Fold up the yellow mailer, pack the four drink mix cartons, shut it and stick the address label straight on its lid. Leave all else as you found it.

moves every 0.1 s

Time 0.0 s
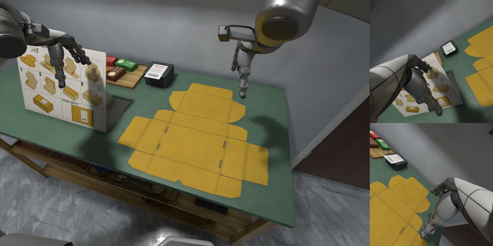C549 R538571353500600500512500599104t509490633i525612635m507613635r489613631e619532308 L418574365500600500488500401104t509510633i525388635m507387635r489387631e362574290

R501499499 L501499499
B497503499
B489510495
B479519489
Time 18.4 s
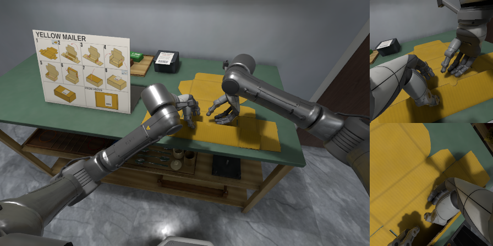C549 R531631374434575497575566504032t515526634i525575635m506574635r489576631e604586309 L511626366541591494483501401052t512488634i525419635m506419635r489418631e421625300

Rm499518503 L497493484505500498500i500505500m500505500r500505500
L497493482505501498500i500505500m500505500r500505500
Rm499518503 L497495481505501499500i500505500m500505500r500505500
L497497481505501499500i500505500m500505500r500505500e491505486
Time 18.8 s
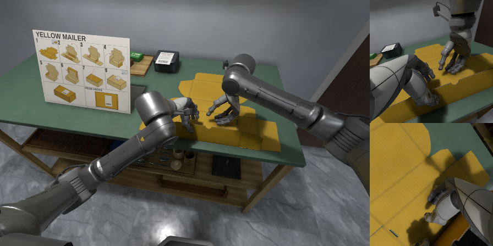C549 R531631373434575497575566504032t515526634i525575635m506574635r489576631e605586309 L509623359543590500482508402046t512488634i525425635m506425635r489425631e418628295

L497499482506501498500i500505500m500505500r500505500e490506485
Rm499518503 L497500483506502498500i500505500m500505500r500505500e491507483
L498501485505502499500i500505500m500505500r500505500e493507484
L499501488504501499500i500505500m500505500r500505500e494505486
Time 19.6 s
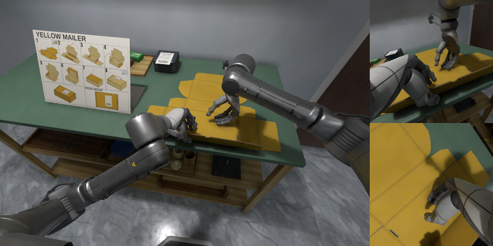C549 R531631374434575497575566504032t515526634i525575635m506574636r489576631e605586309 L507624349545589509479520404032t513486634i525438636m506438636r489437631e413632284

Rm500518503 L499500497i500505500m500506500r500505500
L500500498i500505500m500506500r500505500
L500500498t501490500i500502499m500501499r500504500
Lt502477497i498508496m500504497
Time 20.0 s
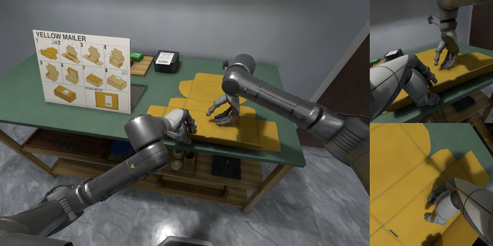C549 R531631373434575497575566504032t515526634i525575635m507575636r489576631e605586309 L507624348545589509479521405024t513485634i525443635m506445635r489443632e412632283

Lt501493500i500502500m500501500
Lt500497501
Lt500496501i501497501m500499501r500502500
Rm499518503 Lt502477495i498508496m500505497r500501500
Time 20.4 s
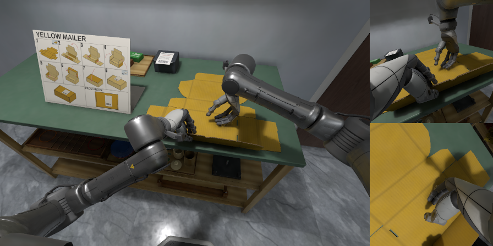C549 R531631373434575497575566503032t515526634i525575635m507575636r489576631e605586310 L507624348545589509479521405011t515473634i525445635m506445635r489445632e412632283

Lt501495500i500500501m501500500
Rm499518502 L501500500t500493499i500501500m500501500r500501500
Lt501483495i498508496m499504499r500503500
Lt504468486i496517490m499508495
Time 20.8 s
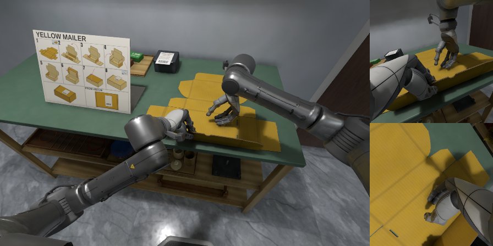C549 R531631374434575497575566503032t515526634i525575635m507574635r489576631e605586310 L507625348545589509479521405000t516464633i524449635m506448634r489446632e412632283

L501499500t504466484i497516490m499508495
Lt504464483i496518490m499510495
Lt504467484i495520490m499511495r500507497
Rm499518503 Lt503467485
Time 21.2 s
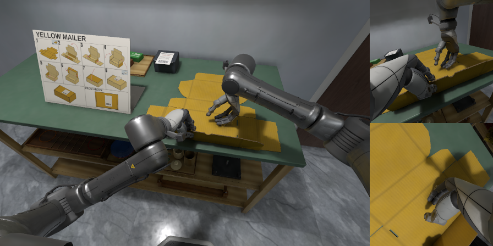C549 R531631373434575497575566503032t515526634i525575635m506574635r489576631e605586309 L507625348545589509479521405000t517461633i524448635m504448635r489448632e412632283

R502504498t500498500i500502501m499520503r500502500 Lt503467484i495521489
R506492502t499495500i500505501m499525502r500505500 Lt503467484
R512478505t499492500i500508500m499529500r500508500 Lt503466484
R515468508t498490499i500510499m499525497r500510500 Lt503466484
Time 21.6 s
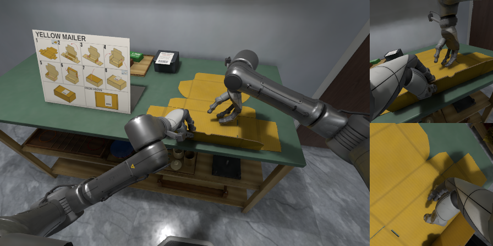C549 R533627374434575497575566503050t514522634i525580636m505596637r489581631e606583310 L507624348545589509479521405000t517461633i524448635m508449635r489449631e412632283

R517466509500501503500t498489500i500511500m500506498r500511500 L500497499499500500500t503466484m497511494
R531479512500505512500t498489500i500511500m501495499r500511500 L500486500496500500500t503466484
R547494516501509522500t498489500i500511500m501493500r500511500 L500474501492500500500t503467484
R557502519501511527500t498489500i500511500m501499500r500511500 L501468502491500501500t503467484
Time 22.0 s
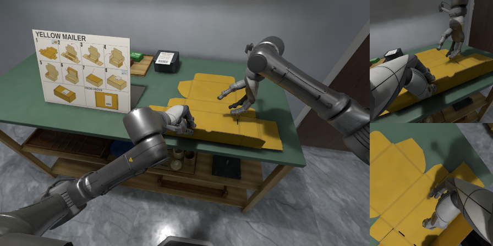C549 R543617379426567501567574499070t512510634i525592636m506600635r489593631e615581305 L507621348546589506479517404000t517461633i524448635m506449635r489449631e414630289

R558503519501512528500t498489500i500511500m501506501r500511500 L501466502491500501500t503467484
R557503518501513528500t498489500i499510500m500509501r500511500 L500466501490500500500t503466484
R555503518501513528500t498490499i499507500m500510500r500510500 L499467501490501500500t503467484
R554504518501512528500t499493499i500507499m500510499r500508500 L499467502491501501500t503467484r500504498
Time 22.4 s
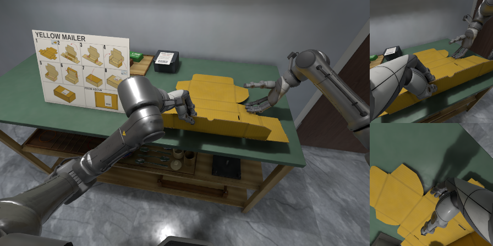C549 R568617389405526518525596490097t509494634i525608636m506607636r489609632e622588294 L507605348545589491478502402000t517461633i524448635m505449635r489450631e418622303

R552504518501512527500m500509499 L500467502491500501500t503466484e510475533
R546504515501511523500m500504499 L500467502490500500500t503466484e500467534
R535502512501509518500i500501500m500499500 L499469502491500500500t503466484e490462532
R518500506500505510500 L498480501494500500500t502467484e491474520
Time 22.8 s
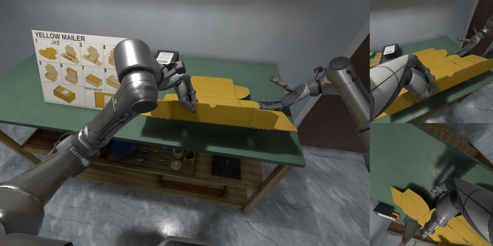C550 R588618397406492533489599490104t509490633i525612635m506614635r489613632e620590294 L507592348544587479478488403000t517461633i524448635m505449634r488450631e419609316

R505498501 Lt502467484
R499498499500501500500 Lt502466484
L499499499t502466484
Lt502467484
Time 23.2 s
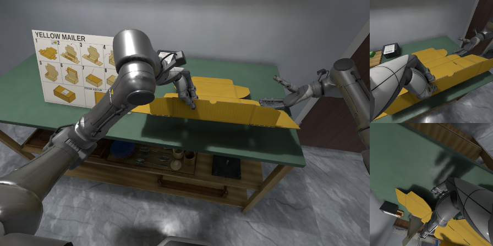C549 R590618398407489535485598490104t509490633i525612635m506613635r489613632e620590294 L507590349544587477478486403000t517461633i524448635m505449634r488450631e418606318

Lt502467484
L498500499t502467484m500511493
R498499498 L497499499t502467484
Lt501467484
Lt501467484
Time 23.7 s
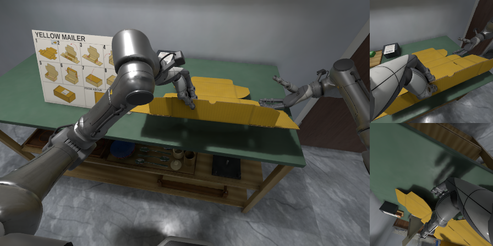C549 R589618398407490535485598490104t509490633i525612635m506613635r489613632e621590294 L507590349544587477478486403000t517462633i524448635m506449634r488450631e418606318

Lt501467484r501503498
Lt501467484
R491498501 Lt501467484
R478498505500499500500 Lt501467484
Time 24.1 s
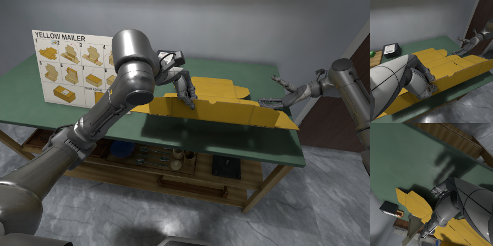C549 R587618398407490535485598490104t509490633i525612635m506613635r489613632e620590294 L506590349544587477478486403000t517462633i524448635m506449634r489450631e418606318

R468499507500498500500 Lt501467484
R466499508 Lt501467484r500502499
R467498509 Lt501467484
R468498509 Lt501467484
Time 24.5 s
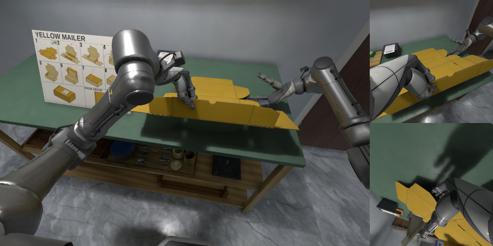C549 R573618402406490533486598490104t509490633i525612635m506613635r489613632e615592298 L507590349544587477478486403000t517462633i524448635m506449634r489450631e418606318

R469499509 L499508497503499499500t501467484
R469499508 L499523494509498499500t501467484
R475497507502500500500 L498534491513498499500t501467484
R487495504504500499500 L498537490514497500500t500467484
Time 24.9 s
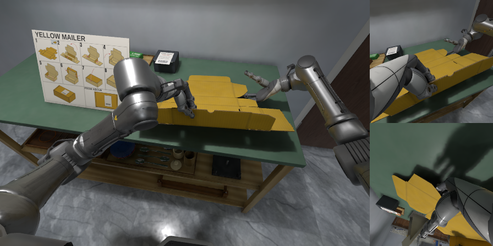C550 R562617406406489532486599492104t509490633i525612635m506613635r489613632e610593301 L506600347545589491481500402000t517461633i524448635m506449634r489450631e415613311

R496495502507500499500 L499538490514497500500t500467484
R500494502509500499500 L499538490514497499500t500467484
R499494502509500498500 L499538491514498499500t500467484
R499493502508501498500 L499537491514498500500t500467484
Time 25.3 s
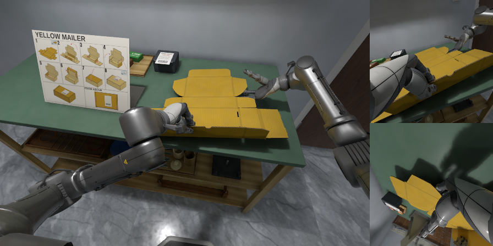C549 R562615407406488531488599502104t509490633i525613635m506613635r489613632e610595300 L506615345546588509484518403000t517462633i524448635m506449634r489450631e409626293

R499494502507501499500 L499533493511498500500t500467484e491518462
R500495502506500500500e500498501 L499527495t500467484e492510475
R500498501503500500500 L499519498t500467484m499512493
R500498500 Lt500467484i495520490
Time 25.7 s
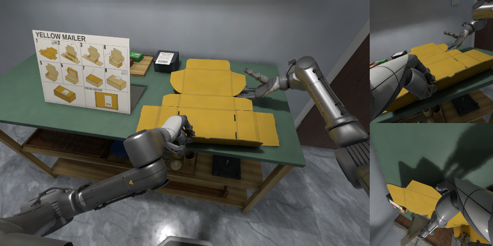C549 R562614409406486530489599511104t509490633i525613635m506613635r489613632e610595300 L506625343546587519486528405000t517462633i524449635m506449634r489449631e406631281

Lt500467484i495519490
Lt500466484
Lt500466484m498511494
Lt500466484i495517491
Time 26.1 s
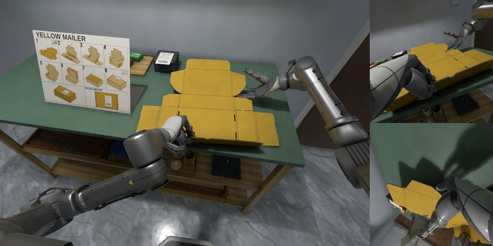C549 R562614409406486530488599511104t509490633i525613635m506613635r489613632e610595300 L506625343546587519486528405000t517462633i525449634m508449634r489449631e406631281

Lt499474490i496513493m498508495r500502499
Lt500491497i499505498m498503498r500501500
L501504502t500501500i501500500m499500500r500499500
L506504505496499503500i501499500m501499500
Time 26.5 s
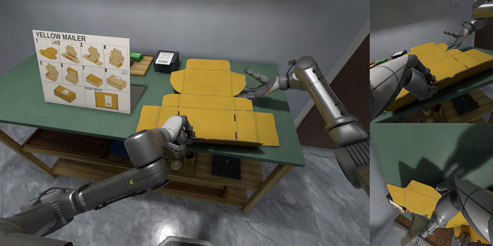C549 R562614409406486530489599510104t509490633i525613635m506613635r489613632e610595300 L506626344545587518486527405000t516465634i525449635m507449634r489449631e407631281

Ri499499500 L513503507493499506500r500499500
L516500506492499508500t500499499i500498500m500498500r500498500
L516498505493500508500t500501499i500496500m500497500r500496500
L516498505492500508500t499504500i500490501m500491501r500491500
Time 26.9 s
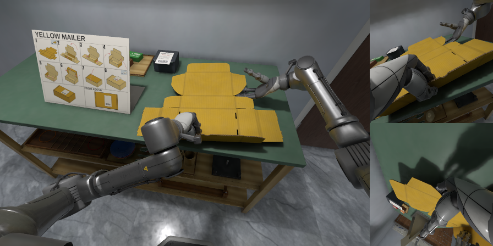C549 R562614409406486530489599510104t509490633i524612635m506613635r489614632e610595299 L512627346537593509485516402003t516466633i525447634m507447634r489447631e416629292

L517499505492499508500t499509501i501484502m500486501r500486501
Ri501500500 L517501506492499508500t498512501i500484501m500483501r500485500
L517503506492500508500t498513500i500486500m500485501r500484500
L516504506491500508500t498512500i499488500m500487501r500486500e526488522
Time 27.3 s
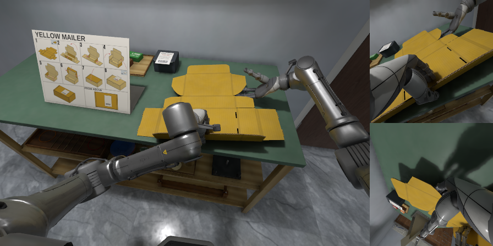C549 R562614408406486531489599510104t509490633i525612635m507613635r489614632e610595299 L520629348524597496484500401038t513481634i525427635m507427635r489427631e429625302

L516504506492499507500t498513499i500488500m500488500r500487500e525488520
L514505505494499506500t498514499i500488500m500487500r500488500
L509508503495500505500t498515499i500489500m500485500r500489500
L504511501t498515499i500489500m500483500r500489500
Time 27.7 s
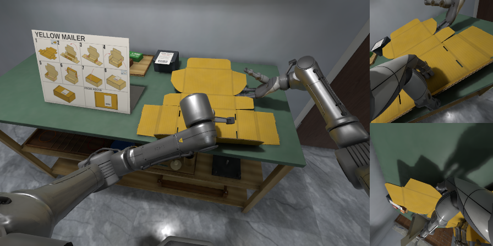C549 R562614408406486530489599511104t509490633i525612635m507613635r489614632e610595299 L524631350516598488486490402065t511496633i525414636m507415635r489414631e438622308

L500512500t498511499i500489500m499480499r500489500
Ri499500500r499497500 L499511499t499505500i500489499m499475499r500487500
R498499500500500500500 Lt499502501i500487499m499471499r500480501
Rr499494501 Lt499502501i500487499m500471499r500478500
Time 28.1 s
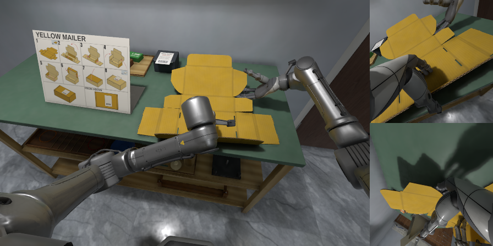C549 R562614409406486530489599511104t509490633i524612635m507614635r489618630e610595300 L525633350515598489486491401095t509507633i525397635m506394633r489402631e438622308

R499499500r499493502 L499507501t500501501i500494500m500476499r499479499
Ri501500500r498492502 Lr499481498
Rr498491502 Lt500498500m500494500r498484498
R494495499501499499500 Lt500497500i500501500m500500501
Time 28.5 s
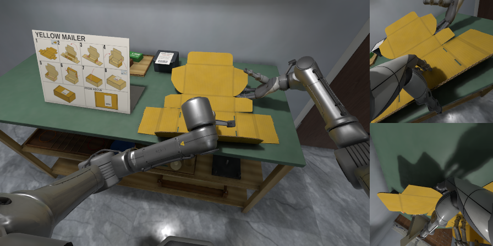C549 R562614409406486530489599512104t509490633i525612635m506613635r489616630e610595300 L525633350515598490486492401103t509506634i525393635m507380632r488381629e438622307

R486490499504497497500r498491503 Lt500497500m499502502r500503500
R480486498507496495500 Lm499505503r501510502
R478485494508496494500r498491503 Lm500508504r501511502
R481485489508497493500 Lm500510504r500507501
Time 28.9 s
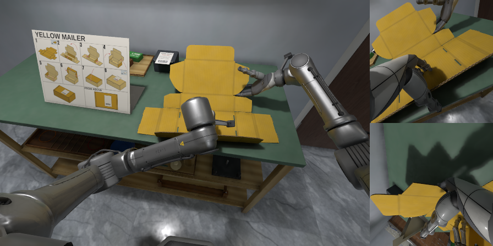C549 R555609407403491523497598522104t509490633i525612635m506613635r488613631e610595299 L525633351516598490486493401100t510504634i525394635m506381633r489390631e437622307

R486485485508498493500r499492502 Lm500512504r500505501
R488486481508498493500 Lm500514504
R487487479508498492500 Lm500516504r500501500
R488488478508499492500 Lm500516503
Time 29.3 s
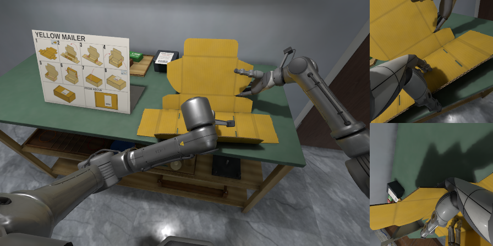C549 R551605400402500521507594532104t509490633i525612635m506613635r488611631e616596294 L525633351516598491486493401097t510504634i525394635m506387635r489394632e437622307

R489489478509499492500r500495502 Lm500515503
R490491477510499493500r501496502 Lt500496501i500504501m500503502r500502500
R491494477510499494500 Lt500491501i500506501m500501500r500504500
R491495476510499495500 Lt500491501i500506501
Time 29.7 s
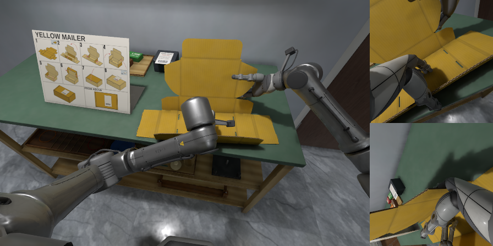C549 R548603391402508520517587546104t509490633i525612635m506613635r489612632e621599286 L524633351516598491486493401091t510502634i525397636m506391635r489396631e437622307

R491497475509498495500r499495501 Lt500493501
R491499475506498496500r499496501 Lt500497500i500502500m501503502r500503500
R492503475503498498500 Lt500499500r500503500
R492507476501498500500r497497501 Lt499501500
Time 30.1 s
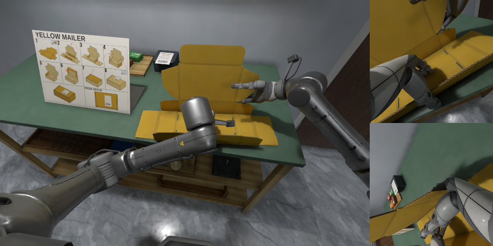C549 R546603380402511519520580556104t509490633i525612635m506613635r491611632e625603278 L524633351515598490486493401083t511497635i525401636m505395634r489400631e437622308

R493511477500498500500 Lt500501499m502499501r500502500
R493514478502499500500r496498501
R493515478505500500500r495499501 Lt500501499
R493517478507500500500r495501500 Lt500499500i500501500m502500502r500502500
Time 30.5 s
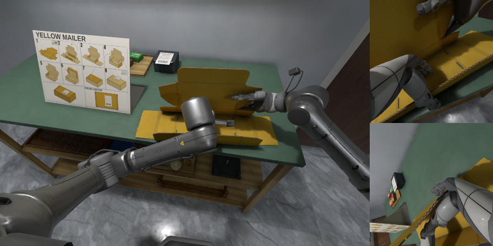C549 R546607372403512520522574563104t509490633i525612635m506613635r492609633e626608270 L524633351515598490486492401084t511498634i525401636m505394634r489401631e437622308

R493519479508499500500r494503499 Lt499504501i500493500r500492500
R494518483505499501500r494504499
Rr493505499 Lt500498500i500503500m502501502r500503500
R496504505494500503500r493506498 Li500507499
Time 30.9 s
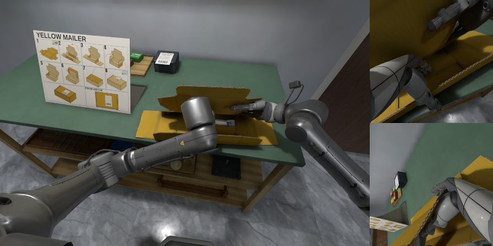C549 R545611368403512520523568570104t509490633i525612635m507613635r493609633e626613262 L524633351515598490486493401087t510500634i525399636m505394634r489399631e437622309

R497495518487500504500r492507498 Lt501491499i500508499m502503501r500508500
R499487529484500504500r491508498 Lt500496500
R500484533487499504500r491509497
R503486533492500503500 Lt500498500i500502500m501504501r500503500
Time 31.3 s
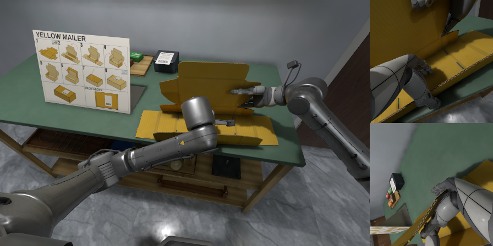C549 R546605379402512518520580556104t509490633i525612635m506613635r485614631e626605275 L524633351515598490486492401079t511496634i525404635m505396633r489404631e438622308

R508488533r495506498 Lt500498500m501503502
R508491525499501500500r499503499 Li500501500
R504495512r504498501
Rr506496501
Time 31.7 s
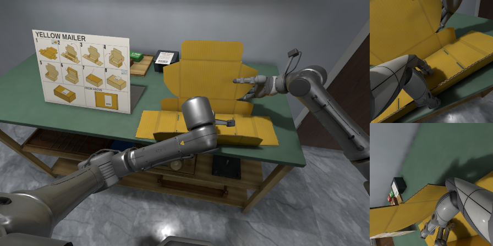C549 R549602387402511519520581555104t509490633i525612635m506613635r484617630e624600283 L525633351515598490486492401077t511494634i525406635m505396633r489406631e438622308

Rr505496501 Lm501503502r500501500
Ri499500500
Rr502498501
hold
R500500500
Rr500499500
hold
